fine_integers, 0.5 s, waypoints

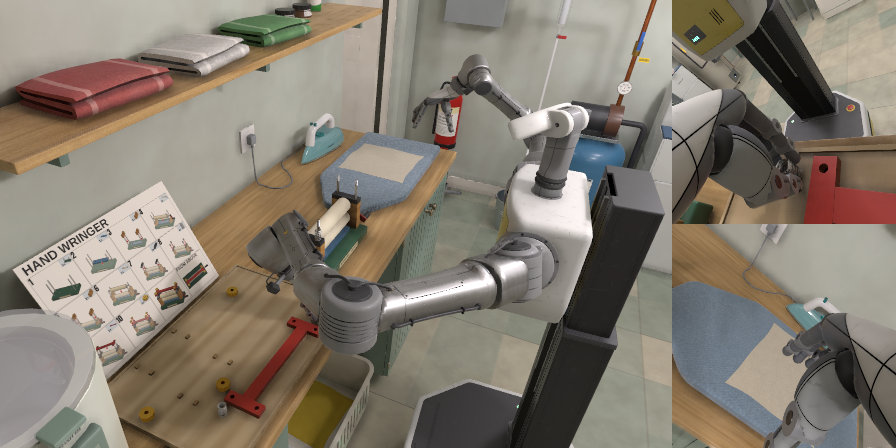R 412 -534 1106, 0 0 -100, 100 0 0, 104, tips 9 -10 133, 25 112 135, 7 113 135, -11 113 131. L 499 271 896, -5 -3 -100, 88 48 -5, 11, tips 16 -35 135, 26 -61 136, 6 -62 136, -11 -44 71. Base. Camera 164 1111 1747, 28 -79 -54, -93 -35 3
41175,-53403,110582,-22196,-22199,9,10370,876,-995,13308,2490,11222,13493,654,11267,13535,-1139,11306,13135,49900,27064,89561,-15880,-26770,732,1050,1586,-3458,13486,2645,-6075,13625,649,-6183,13630,-1087,-4385,7086,0,0,0

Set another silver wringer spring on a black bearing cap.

41176,-53386,110589,-22205,-22207,9,10370,877,-993,13308,2491,11221,13493,655,11266,13535,-1140,11305,13136,49973,26904,91546,-15699,-26867,737,0,1753,-5140,12892,2372,-5347,13267,660,-5409,13211,-1086,-4389,6529,-2,-21,-1
